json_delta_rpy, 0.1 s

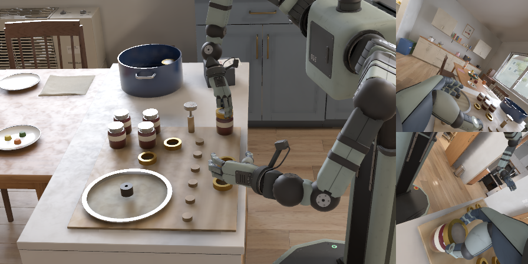R 333 -260 888, 1 1 -100, 2 100 1, 50, tips 12 9 104, 19 71 105, 6 72 105, -8 36 47. L 484 267 1052, -16 -98 -14, -99 16 0, 71, tips 12 2 104, 17 -80 105, 3 -81 105, -11 -81 103. Base. Camera 847 1395 1792, -21 -84 -49, -96 27 -5

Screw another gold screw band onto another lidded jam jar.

{"right": {"position": {"x": -0.4, "y": -0.2, "z": -0.3}, "rotation": {"roll": 0.0, "pitch": -0.1, "yaw": -11.1}, "grip": 0.43}, "left": {"position": {"x": 1.0, "y": -11.8, "z": -1.0}, "rotation": {"roll": 0.0, "pitch": 0.0, "yaw": -0.5}}}
